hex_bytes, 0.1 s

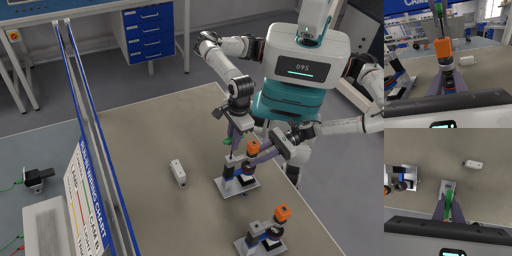R 152 860 733, 0 100 0, -43 0 91, 17. L 237 993 768, -89 27 -37, -39 0 92, 29. Base. Camera 1135, 1 73 69, 100 -1 0

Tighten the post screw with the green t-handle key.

8028007E67FC7FC7A5FFC800800800800800800FF7800800800
